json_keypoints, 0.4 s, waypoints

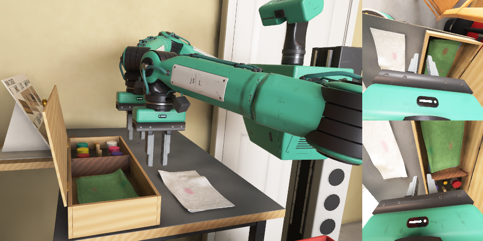R 580 97 145, 1 0 -100, 99 15 1, 24. L 543 269 131, 1 0 -100, 99 16 1, 23. Base. Camera 632 881 351, -22 -96 -20, -98 21 6
{"right": {"points": [579.0, 96.4, 264.8, 557.9, 93.3, 144.7, 601.5, 100.1, 144.9]}, "left": {"points": [542.1, 268.7, 251.0, 564.3, 272.4, 131.2, 521.7, 265.7, 130.9]}, "base": [0.0, 0.0, 0.000]}

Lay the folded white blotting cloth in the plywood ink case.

{"right": {"points": [497.9, 78.5, 200.2, 474.8, 74.3, 80.2, 521.4, 81.3, 80.2]}, "left": {"points": [470.9, 244.4, 199.0, 494.4, 248.2, 79.1, 448.9, 241.1, 78.8]}}
